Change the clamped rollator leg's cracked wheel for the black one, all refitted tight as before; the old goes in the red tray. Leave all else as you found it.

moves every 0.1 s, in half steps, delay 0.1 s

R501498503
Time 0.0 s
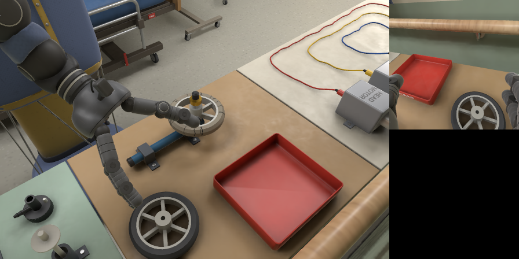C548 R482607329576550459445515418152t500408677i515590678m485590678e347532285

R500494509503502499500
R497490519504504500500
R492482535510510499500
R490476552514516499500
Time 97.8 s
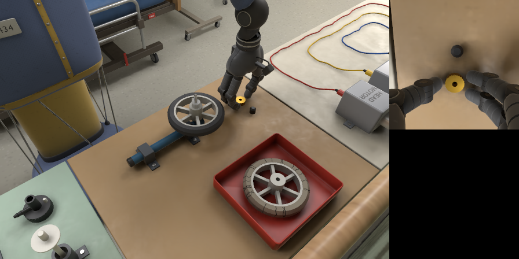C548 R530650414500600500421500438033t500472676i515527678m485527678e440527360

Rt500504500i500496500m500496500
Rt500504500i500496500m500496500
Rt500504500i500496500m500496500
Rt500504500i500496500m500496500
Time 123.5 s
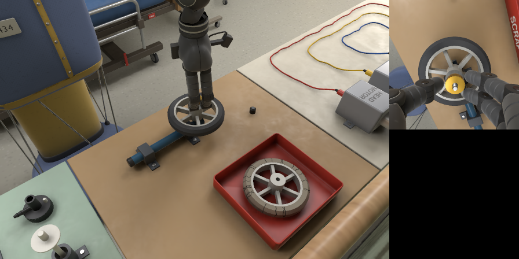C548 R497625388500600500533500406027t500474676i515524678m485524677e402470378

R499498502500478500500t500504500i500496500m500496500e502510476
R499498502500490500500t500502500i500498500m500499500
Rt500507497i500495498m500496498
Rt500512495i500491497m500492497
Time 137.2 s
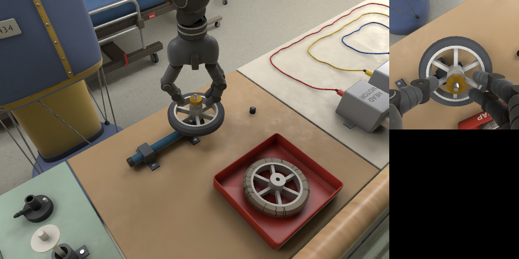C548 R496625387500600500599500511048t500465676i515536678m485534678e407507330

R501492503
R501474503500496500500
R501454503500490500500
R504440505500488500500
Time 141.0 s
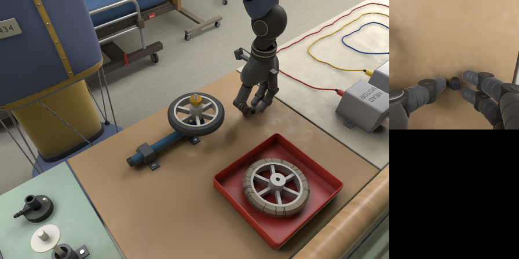C548 R537650404499600500579500562023t500476677i515522678m485522678e441524363

Rt500505500i500496500m500495500
hold
Rt500505500i500495500m500495500
Rt500505500i500495500m500495500
Rt500505500i500495500m500495500
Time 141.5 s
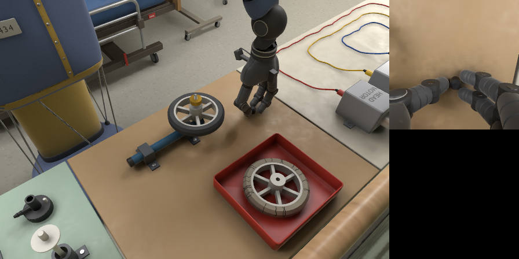C548 R537650404499600500579501562012t500482677i515517678m485516678e441524363

Rt500505500i500495500m500495500
Rt500501500i500495500m500495500
Rt500502499i500499499m500499499
Rt500505498i500497499m500498499
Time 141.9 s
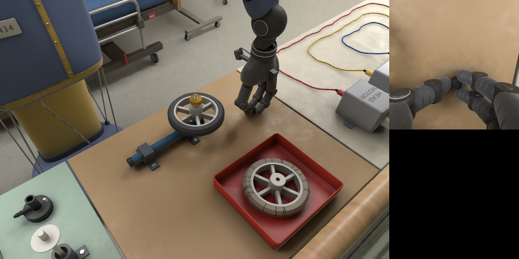C548 R537650404499600500579501562007t500483677i515513678m485512678e441524363

Rt500507497i500497498m500497498
Ri500496498
hold
hold
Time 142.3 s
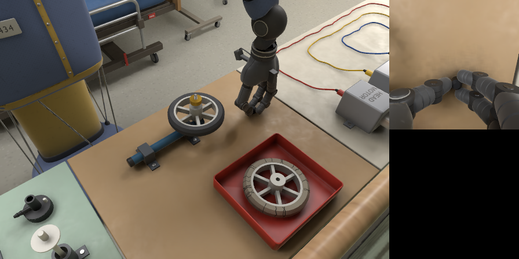C548 R537650404499600500579501562006t500485676i515514678m485512678e441524363

R499480502i500495499
R499456502e490474506
R497424501e483456511
R495402502e477448513
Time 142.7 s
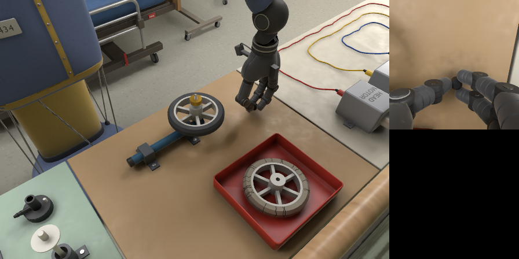C548 R537642404499600500579500562006t500485676i515514678m485512678e438519364

R486392497e469442506
R474390490500500500500e459436496
R450402479e445436475
R428420474e435442456
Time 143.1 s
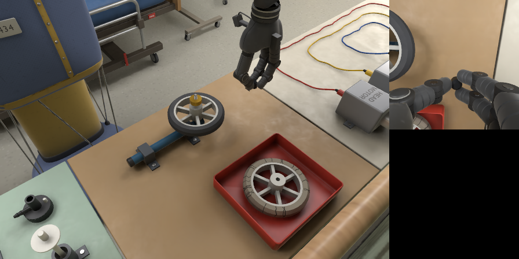C548 R532621401500600500579500562006t500485676i515514678m485512678e429505363

R407444465e427452437
R399464460e424462426
R393480458e424474422
R397486459e426480427
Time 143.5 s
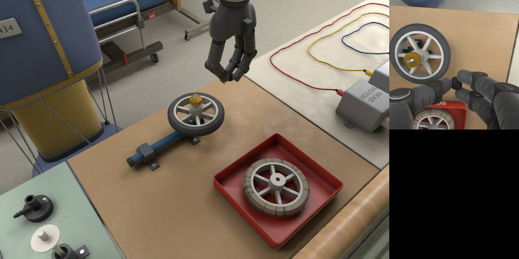C548 R512612393501600500579499562006t500485676i515514678m485512678e413495348

R411496467e437488440
R431504476
R459518487
R481526494
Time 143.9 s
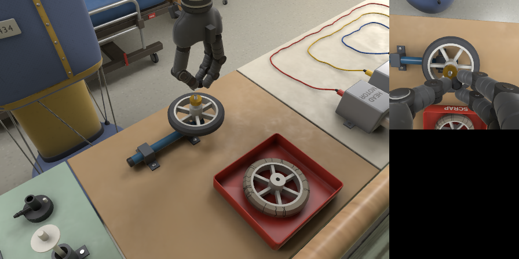C548 R497613387501600500579500562006t500485676i515514678m485512678e402494338

R494520499
hold
R500498504
hold
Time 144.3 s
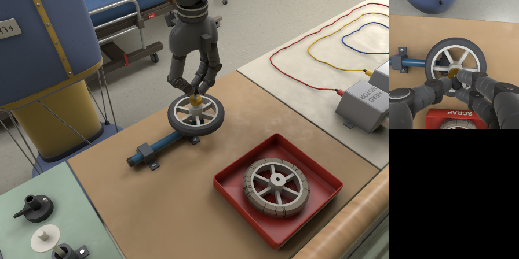C548 R496616387500600500579500562006t500485676i515514678m485512678e402495337

hold
hold
R501500503
R503500504
hold
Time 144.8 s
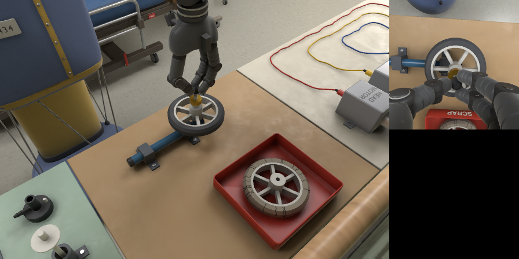C548 R496616387500600500579500562006t500485676i515514678m485512678e403496337

hold
Rt500505499i500494497
hold
R499500502
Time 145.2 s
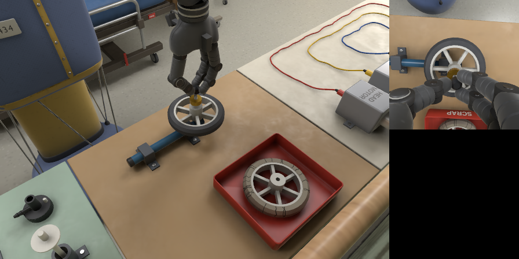C548 R497616387500600500579500562006t500485677i515513678m485512678e403496337

R498504499t500503499i500497499m500498500
R496510498
R497512501
R499512502
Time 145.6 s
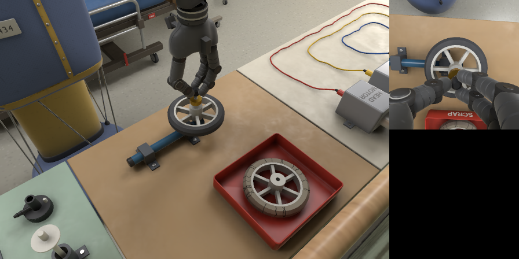C548 R496618387500600500579500562006t500485677i515514678m485513678e403497336

R501510503
R501508503
hold
hold
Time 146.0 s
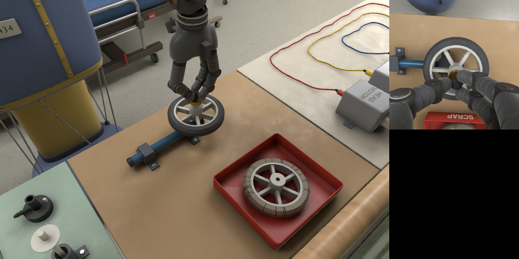C548 R496620387500600500579500562006t500485677i515514678m485513678e404498335

hold
Rt500502499i500498499m500499499
Rt500499500i500499500m500499500
Rt500498500i500502500m500502500
Rt500497500i500503500m500503500
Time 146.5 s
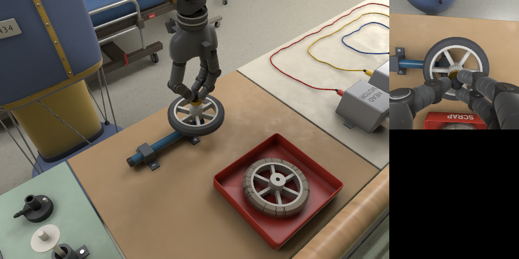C548 R496620387500600500579500562008t500483677i515514678m485513678e404498335

Rt500496500i500504500m500505500
Rt500493500i500508500m500509500
Rt500495500
Ri500504500
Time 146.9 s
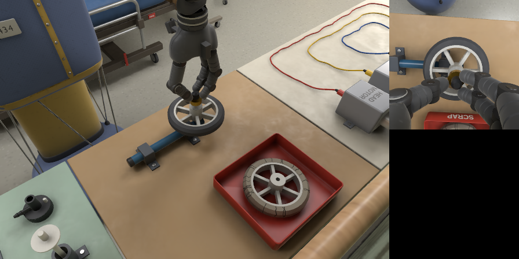C548 R496620387500600500579500562020t500478677i515520678m485520678e404498335

hold
hold
R498490504
R498476504e493486508
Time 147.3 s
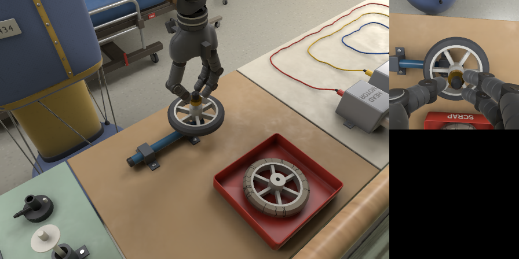C548 R496619387500600500579500562024t500476677i515522678m485523678e403498335

R505466507
R514466512
R522478519
R528490524
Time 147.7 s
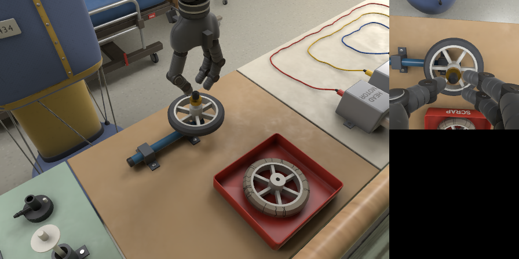C548 R498613389500600500579500562024t500476677i515522678m485523678e404494339

R526504523
R516512516
R505518507
R501520503
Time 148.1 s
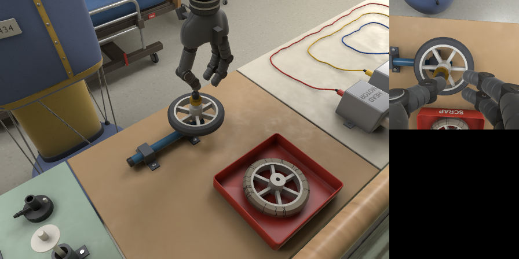C548 R502616392499600500579500562024t500477677i515522678m485523678e408496341

R499522502
R499528502e508514493
R501530503t500497502
Rt500496502
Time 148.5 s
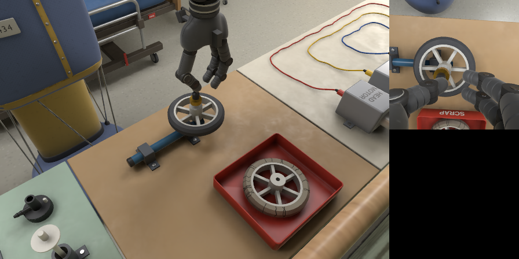C548 R502616391499600499579502562021t500479674i515522678m485523678e409496342

Rt500495503
Rt500494504
hold
R501520503t500494505
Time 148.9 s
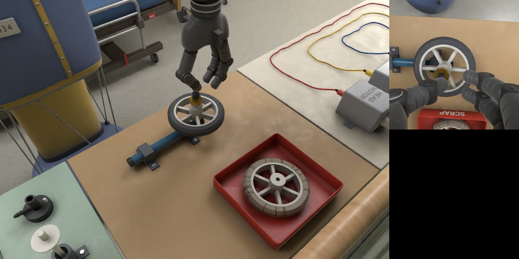C548 R502616391498600498579503562022t500478674i515522678m485523678e409496344

R501506503t500493505
R497494501
R492482498
R482480490t500495502
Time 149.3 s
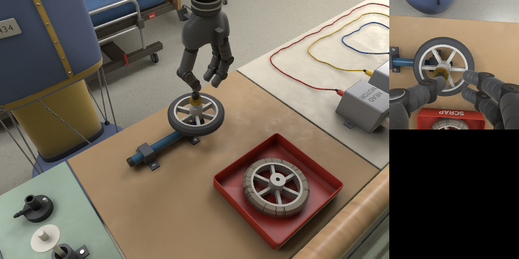C548 R502615391499600499579501562027t500473679i515522678m485523678e408495342

R473486483t500501499
R473504483t500503498
R483522489t500504498e493510480
R493532496e504514489
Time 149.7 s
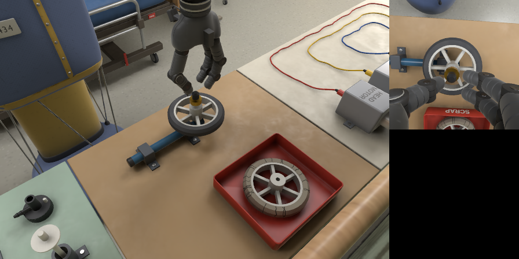C548 R497616388500600500579500562025t500475678i515522678m485523678e403495337

R497532501t500501499
R499524502
hold
hold
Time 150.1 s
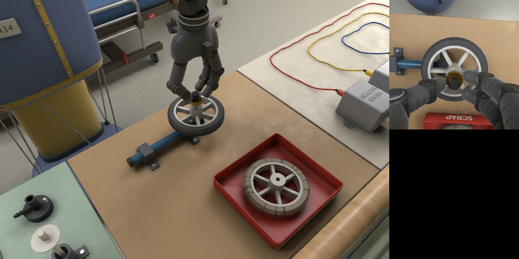C548 R497621387500600500579500562024t500476677i515522678m485523678e404498336

Rt500504500i500496500m500495500
Rt500505500i500495500
Rt500505500i500495500m500495500
Rt500505500i500495500m500494500
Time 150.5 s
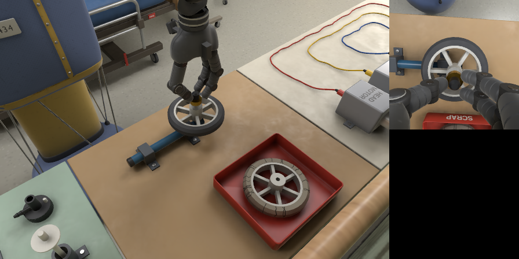C548 R497621387500600500579500562016t500480677i515518678m485518678e404498336

Rt500505500i500495500m500494500
Rt500499500i500495500m500494500
Ri500495500m500494500
Ri500495500m500494500
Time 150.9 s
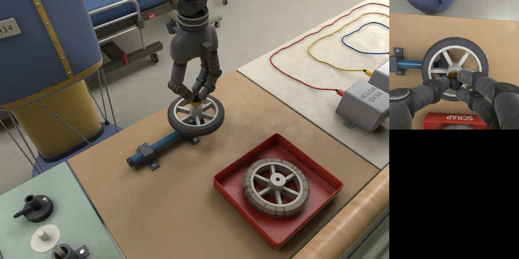C548 R497620387500600500579500562009t500481677i515513678m485512679e404498336

Ri500494500
Rt500504499i500498499m500498499
Rt500507498i500497498m500497498
Rt500510497i500496497m500495497
Rm500494497
Ri500494497
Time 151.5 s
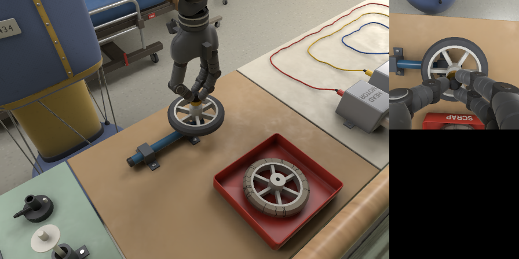C548 R497621387500600500579500562005t500482677i515511678m485509678e404498336

Ri500494498
Rm500494498
hold
hold
R501496503
R501494503
hold
R500494504
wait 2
R501496503
R501498503t500504498i500500499m500500499
Rt500497499i500509500m500510500
R501496503t500500499i500506500m500508500
R501482503t500491500i500514500m500516500
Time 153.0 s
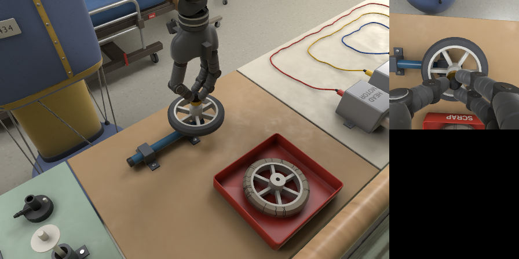C548 R497620387500600500579500562011t500480676i515514678m485513678e404498336

R498464504499500497500t500482500i500518500m500519500
R491444504497500489500t500475500i500524500m500524500
R481436506495500479500t500475500i500526500m500526500e440466481
R474442506495500472500t500484500e426468469
